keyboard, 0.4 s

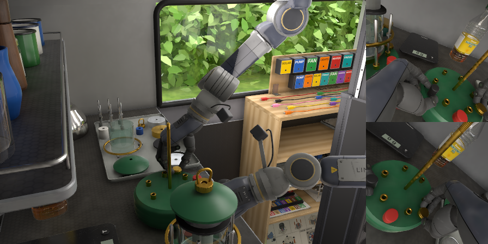R -17 432 709, -1 100 0, -97 -1 -26, 13, tips 9 34 122, 24 63 124, 6 62 124, -11 43 56, -22 42 51. L 22 439 586, -59 55 59, 71 1 70, 8, tips 19 -29 124, 17 -61 124, 6 -44 73, -10 -40 64, -21 -39 58. Base. Camera 503, 0 40 92, 100 0 0

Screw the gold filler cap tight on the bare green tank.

R> r3 q1 x13 thumb -15 -26 13 index 2 12 4 middle 0 15 8 L> z2
